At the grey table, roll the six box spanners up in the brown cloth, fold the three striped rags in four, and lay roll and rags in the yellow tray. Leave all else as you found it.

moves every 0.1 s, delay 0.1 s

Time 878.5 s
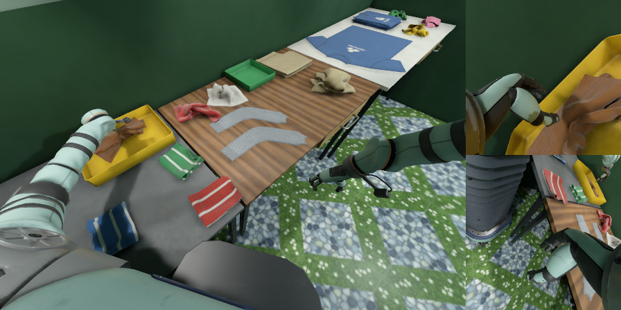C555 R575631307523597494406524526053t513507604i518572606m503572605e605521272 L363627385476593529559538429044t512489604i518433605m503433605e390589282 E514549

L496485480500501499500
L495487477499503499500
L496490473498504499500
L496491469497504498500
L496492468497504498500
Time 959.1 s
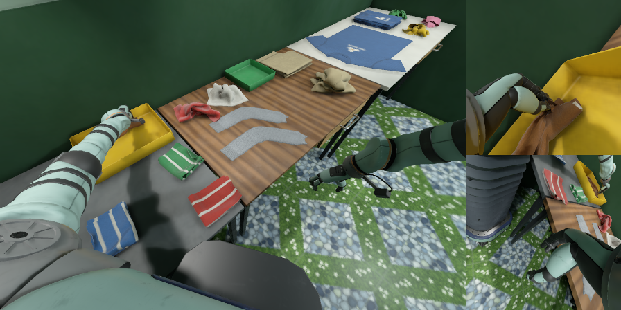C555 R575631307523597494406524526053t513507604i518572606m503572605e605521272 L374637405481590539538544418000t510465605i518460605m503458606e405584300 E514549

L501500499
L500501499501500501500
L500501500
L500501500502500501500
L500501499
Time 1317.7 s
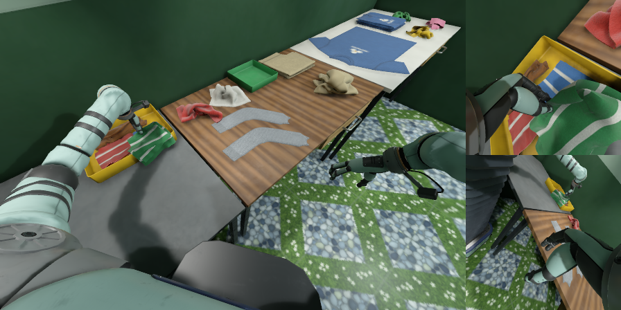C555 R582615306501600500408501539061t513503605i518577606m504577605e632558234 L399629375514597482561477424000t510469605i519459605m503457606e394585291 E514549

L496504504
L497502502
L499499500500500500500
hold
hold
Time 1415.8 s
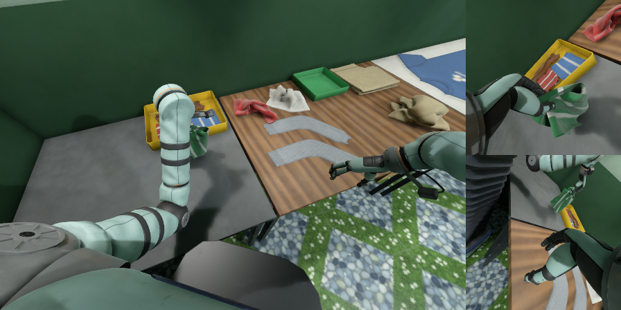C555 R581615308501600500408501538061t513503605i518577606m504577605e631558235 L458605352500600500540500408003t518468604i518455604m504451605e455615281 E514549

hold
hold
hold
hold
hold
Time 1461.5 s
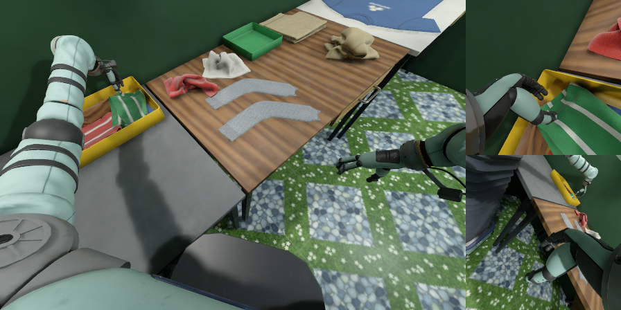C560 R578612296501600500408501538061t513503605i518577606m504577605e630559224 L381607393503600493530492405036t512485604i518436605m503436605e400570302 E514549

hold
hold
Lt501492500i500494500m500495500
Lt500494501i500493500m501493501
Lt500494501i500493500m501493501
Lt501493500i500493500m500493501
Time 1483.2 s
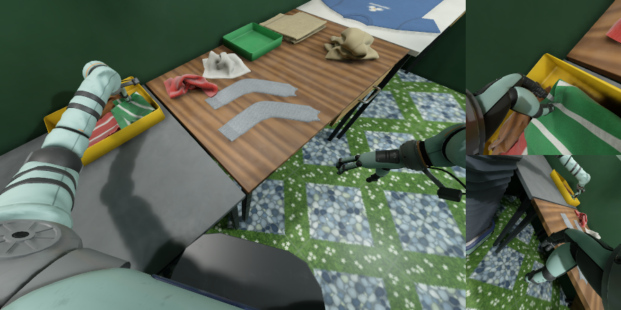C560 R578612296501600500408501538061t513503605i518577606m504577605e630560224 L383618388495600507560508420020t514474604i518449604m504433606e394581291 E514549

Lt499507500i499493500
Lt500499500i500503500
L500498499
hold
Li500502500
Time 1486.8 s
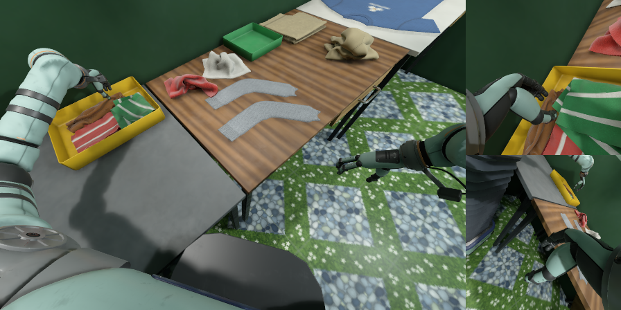C560 R578612296501600500408501538061t513503605i518577606m504577605e631560224 L380599376495599511527512405032t512483604i518439605m504439605e379574278 E514549

L498486474497517499500
L498486474497516499500
L498487475497516499500
L498487477497515499500
L498488479498514499500
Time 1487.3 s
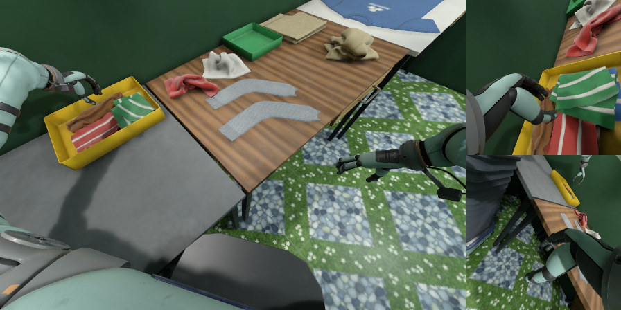C560 R578612296501600500408501538061t513503605i518577606m504577605e631560224 L379592362499600507496507400032t512483604i518439605m504439605e372569266 E514549

L499491484498510499500
L499495490498506499500
L499497495
L500497498500501500500
hold
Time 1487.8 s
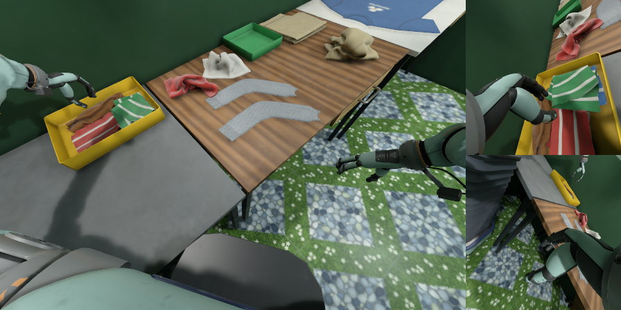C560 R578612296501600499408501538061t513503605i518577606m504577605e631560224 L378590356501600505483505402032t512483604i518439605m504439605e370567262 E514549

hold
L502501498501502499500t500498501i500503500m500502500
L504503498502504499500t500498500i500502500m500501500
L506506499503508499500t501492499i500506499m500503499
L509510499504511499500t500498500i500502500m500501500
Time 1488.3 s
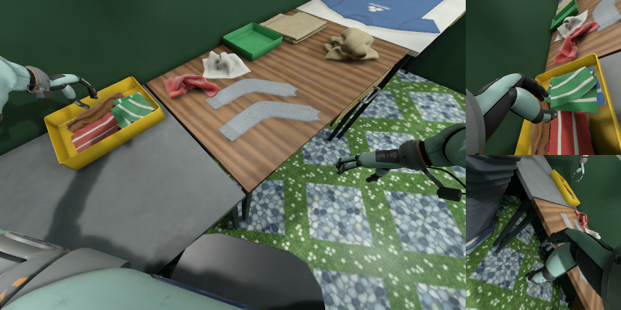C560 R578612296501600500408501538061t513503605i518577606m504577605e631560224 L379591356502600507478507403029t513482604i517441605m504440605e370569261 E514549

L511513499504513498500t500493499i500505499m500503499
L512513498505515498500t500502500i500498500m500500501
L511513498506516498500
L511514499505515498500
L511514499505514497500t500502501
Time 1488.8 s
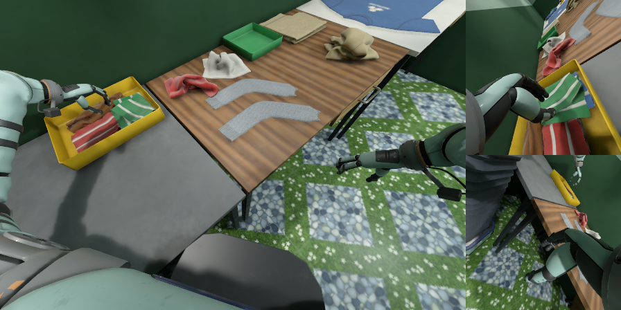C560 R578612296501600500408501538061t513503605i518577606m504577605e631560224 L385599356509599515453517414025t513479604i517442605m504441606e373578261 E514549

L511514499505514497500
L511514500504513497500
L510514501504511497500
L509513501504510497500
L508511500503509497500
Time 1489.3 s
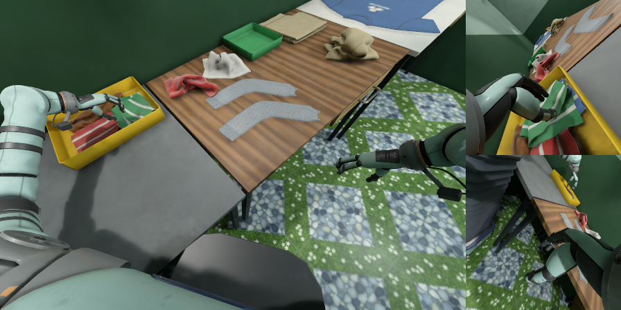C560 R578612296501600500408501538061t513503605i518577606m504577605e631560224 L392608357518596520435527429027t513481605i517441605m504441606e379586264 E514549

L506507500502506498500
L504504499501504499500
L502501499
hold
hold
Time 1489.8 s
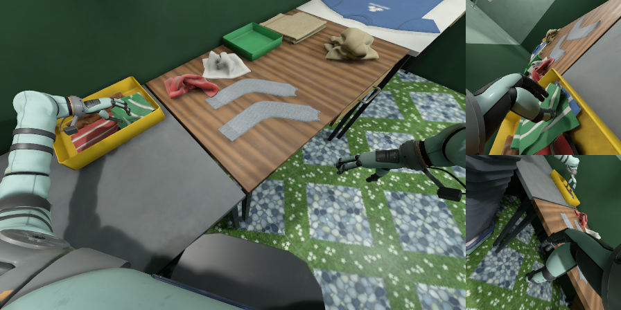C560 R578612296501600500408501538061t513503605i518577606m504577605e631560224 L394611358523595520429531436027t513480605i517441605m504441606e381589266 E514549

L502500499
L503502499501499500500
L505503499501498499500
L507505499501497499500
L507506499501497499500
L507506500501497499500
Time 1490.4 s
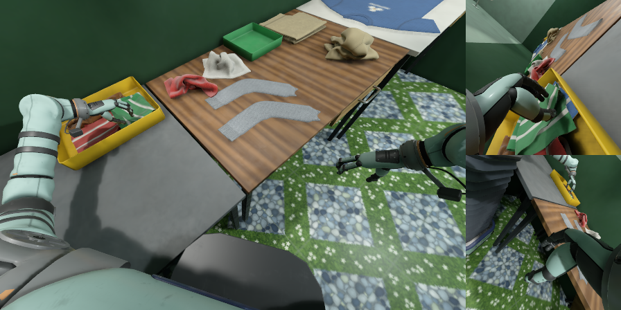C560 R578612296501600499408501538061t513503605i518577606m504577605e631560224 L396614358523595522431532434027t513480605i517441605m504441606e383591265 E514549

L507505501501497499500
L507504501
L506502502
L505500503
L505500503
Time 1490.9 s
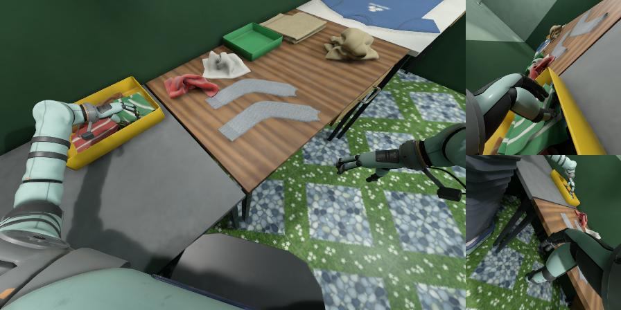C560 R578612296501600500408501538061t513503605i518577606m504577605e630560224 L400617359524594524434533432027t513480605i517441605m504441606e385595264 E514549

L505500503
L505499503
L505498503
L505498503
L505498503
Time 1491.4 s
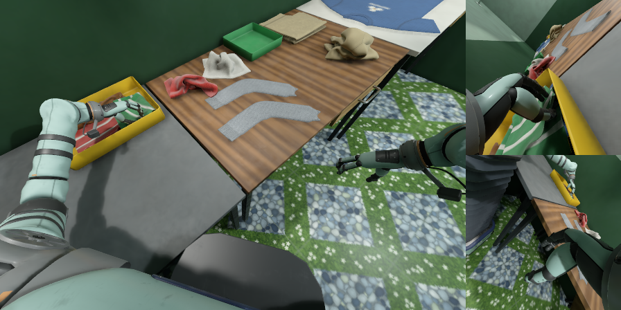C560 R578612296501600500408501538061t513503605i518577606m504577605e630560224 L402618361524594524434533432027t513480605i517441605m504441606e386595266 E514549

L505498503
L505498503
L504498502
L503498501
hold
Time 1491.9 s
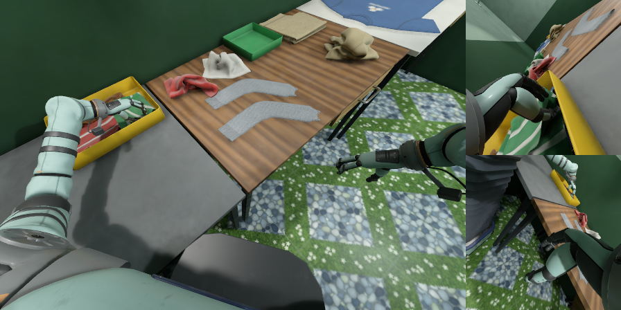C560 R578612296501600500408501538061t513503605i518577606m504577605e630560224 L405618363524594524434533432027t513480605i517441605m504441606e387595268 E514549

hold
hold
Lt500493499i500504500m500506499
L499497498
L498496498t500494500m500506500
L499496498t500497500i500504500m500505500
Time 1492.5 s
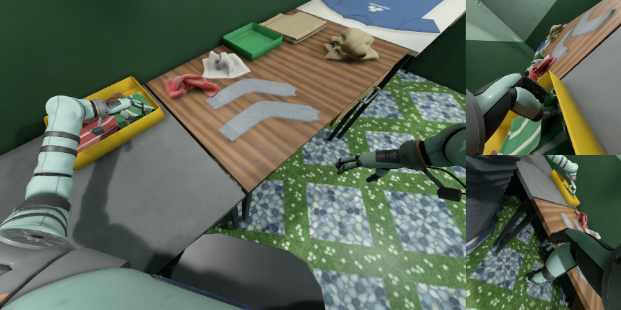C560 R578612296501600499408501538061t513503605i518577606m504577605e630560224 L405617363524594524434533432017t513475604i517445605m504446605e387595268 E514549

L499497498t500497500i500504500m500505500
L499497498t500496500i500504500m500505500
L499497497t500496500i500504500m500505500
L499497497t500496500i500504500m500505500
Lt500496500i500504500m500505500
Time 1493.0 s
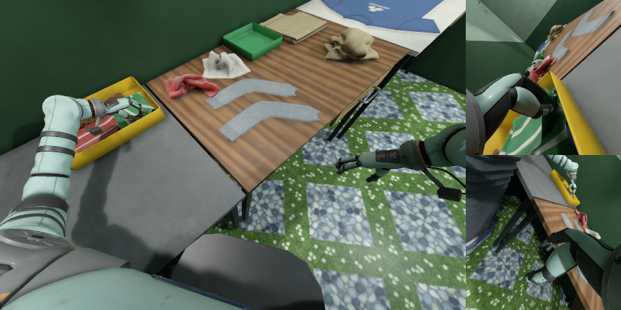C560 R578612296501600499408501538061t513503605i518577606m504577605e630560224 L404616363524594524434534432006t513470604i517450605m504453605e386595267 E514549

Lt500496500i500504500m500505500
Lt500496500i500505500m500505500
Lt500496500i500505500m500506500
L500498499t499495500i500505499
Lt499494500i500506499
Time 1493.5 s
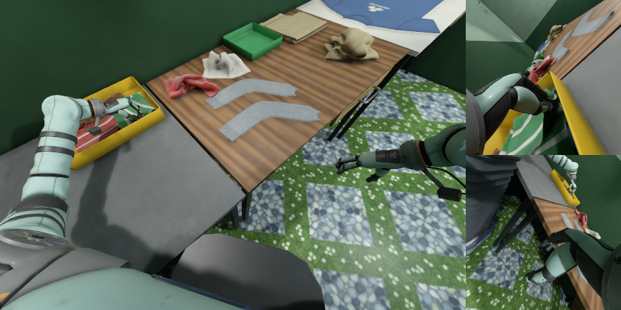C560 R578612296501600499408501538061t513503605i518577606m504577605e630560224 L404616362524594524434533432000t513467605i518455606m504459607e386595267 E514549

Lt500493499
Lt500497498i500506498
Lt500489497m500504497
Lt501483495i499509497m500506497
L499498498t501479493i498511496m501506496
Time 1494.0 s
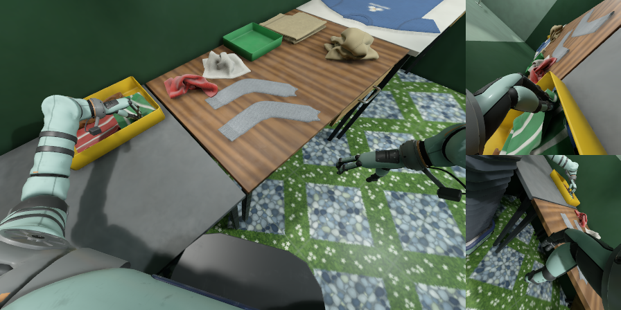C560 R578612296501600500408501538061t513503605i518577606m504577605e630560224 L404616362524594524434533432000t513467606i519457606m503461606e386594267 E514549

L497498497501501500500t501480493
L496498496501503500500
L495498495500504500500
L494497495500504500500
L493498495500504500500
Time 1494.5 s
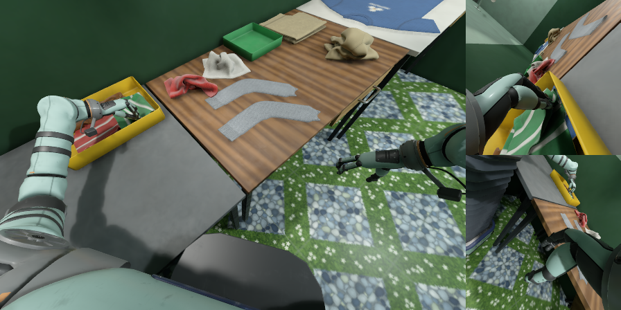C560 R578612296501600500408501538061t513503605i518577606m504577605e630560224 L402616361525594523431534436000t513465606i517458605m505461606e385594267 E514549

L493498495500504500500
L493498495500504500500
L494499495500504500500
L494499495500504500500
L494499496500505500500
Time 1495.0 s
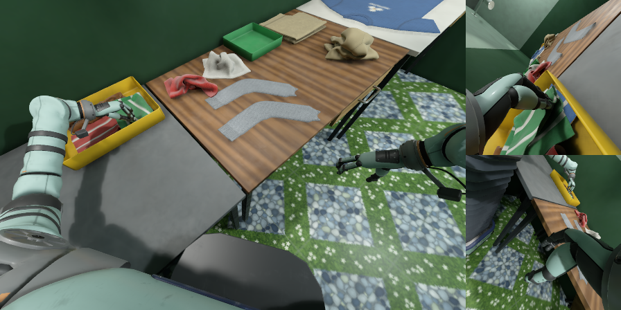C560 R578612296501600500408501538061t513503605i518577606m504577605e630560224 L398616359527594521427534441000t513465606i517458605m505461606e384592268 E514549

L494499496500505500500
L494499496500505500500
L494499496500504500500
L495499496500504500500
L496499497500503500500
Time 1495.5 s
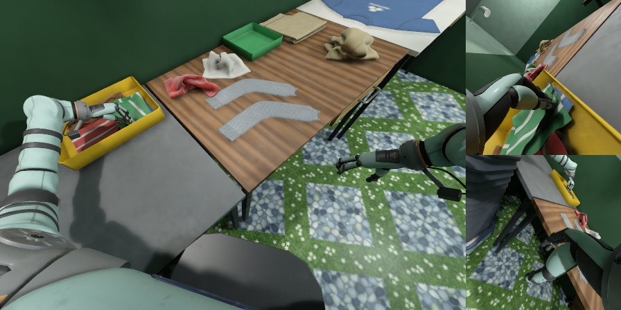C560 R578612296501600500408501538061t513503605i518577606m504577605e631560224 L395616357529594519422534448000t513465606i517458605m505461606e384590270 E514549

L497499498500502501500
L499499498
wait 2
L500498499
hold
Lt501484494i500508496m499504497
L499498498t500496498i501497500m499494499
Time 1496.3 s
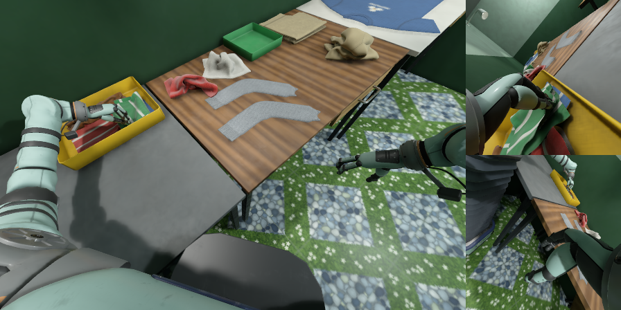C560 R578612296501600500408501538061t513503605i518577606m504577605e631560224 L394617356529594518420534450000t513465606i517458605m505461606e383589270 E514549

Lt499512500i500488501m499484500
L499498498t500515499i499486500m500481500
L499498497t501516498i499483498m500484500
L499497497t500509499i500490499m500492500
L499497498t500503499i500495500m500498500
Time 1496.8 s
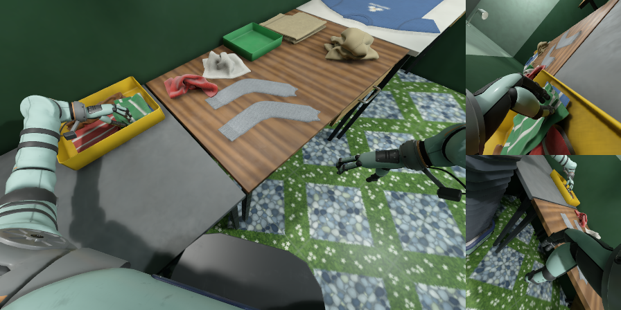C560 R578612296501600499408501538061t513503605i518577606m504577605e631560224 L393617356529594518420534450020t513477605i517446605m504443605e383589270 E514549

L499497498
L499497498
L499496498
hold
hold
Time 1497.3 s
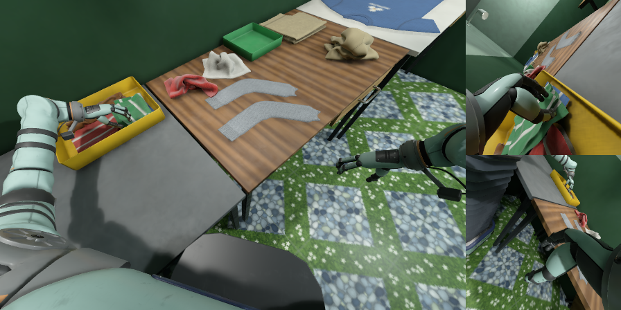C560 R578612296501600499408501538061t513503605i518577606m504577605e631560224 L392616355528594518420534450026t513480604i517441605m503441605e383588269 E514549

hold
L500498498
L498498497
L497497497
L496497497
L494496496
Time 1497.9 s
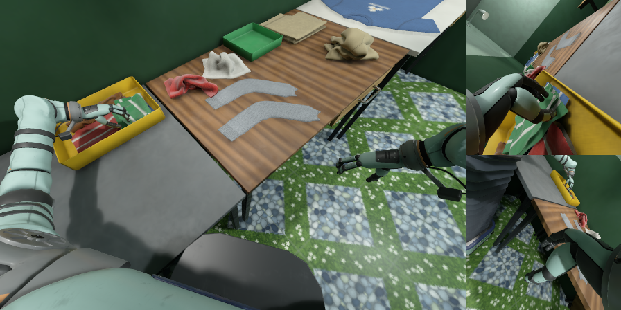C560 R578612296501600500408501538061t513503605i518577606m504577605e631560224 L391615354529594518420534450026t513480604i517441605m503441605e382588269 E514549

L493495495
L493493495499498501500
L494490495498496501500
L494486495498495502500
L493484496499494503500
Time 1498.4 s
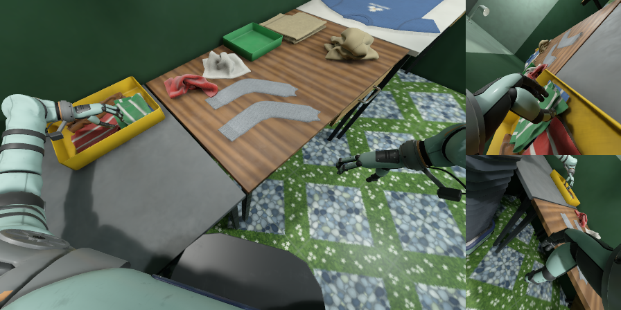C560 R578612296501600499408501538061t513503605i518577606m504577605e631560224 L388612352527595517422532446026t513480604i517441605m503441605e380586267 E514549

L493483497498492503500
L493484498497490502500
L494484500497488503500e495495494
L495484501496486503500
L495485502495485503500
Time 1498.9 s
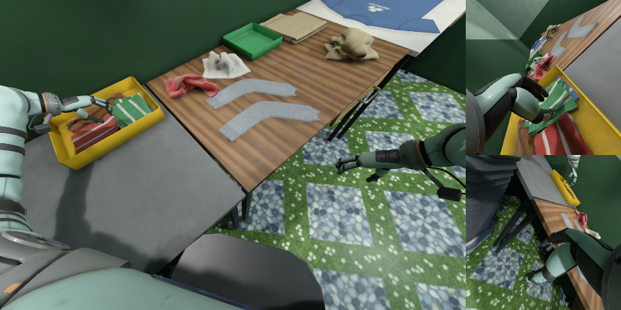C560 R578612296501600499408501538061t513503605i518577606m504577605e631560224 L383604352518597516432524431026t513480604i517441605m503441605e376582262 E514549

L495485503496485503500
L495486503496484503500
L495485503495483503500
L495485503495484503500
L495486503496484503500
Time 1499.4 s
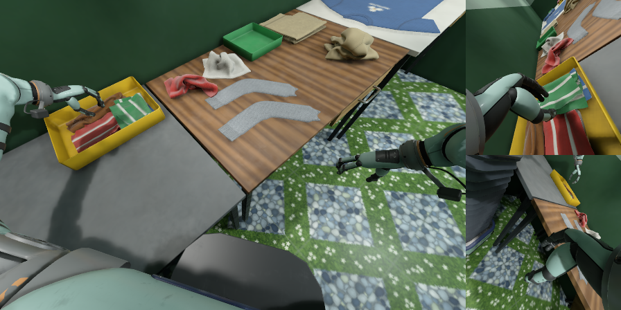C560 R578612296501600499408501538061t513503605i518577606m504577605e631560224 L380597354508599511456513411026t513480604i517441605m503441605e372575259 E514549

L495487503496485503500
L496488502496487502500
L497491501497491501500
L498493500499494501500
L499495500500497501500
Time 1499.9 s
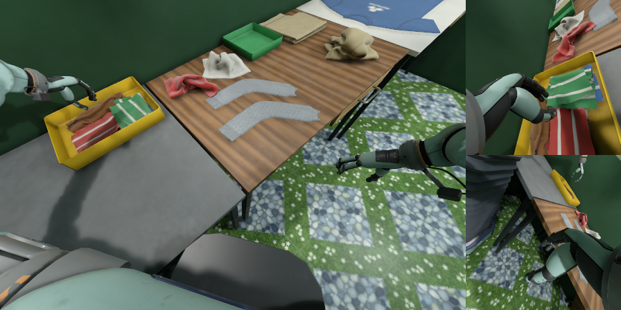C560 R578612296501600499408501538061t513503605i518577606m504577605e630560224 L377591356502600505478505403026t513480604i517441605m503441605e369566260 E514549

hold
hold
hold
L499497493t500506500i500494500m500493500
L498495486499501500500t500512500i500489500m500488500
L496493478499502500500t500517501i500484500m500484500
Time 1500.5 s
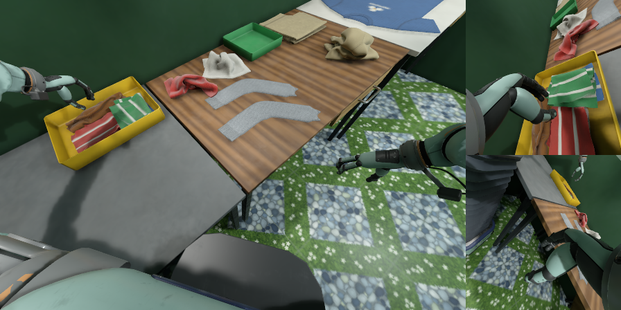C560 R578612296501600499408501538061t513503605i518577606m504577605e631560224 L377590354501600505479505402032t513483604i518438605m503438605e369565259 E514549

L494491471499503500500t500519500i500482500m500482500
L493489465498504501500t500519499i500482499m500482500
L492488461497504501500t500515499i500487499m500485500e497504473
L492488459498504500500i500492499e498505472
L492488459498504500500
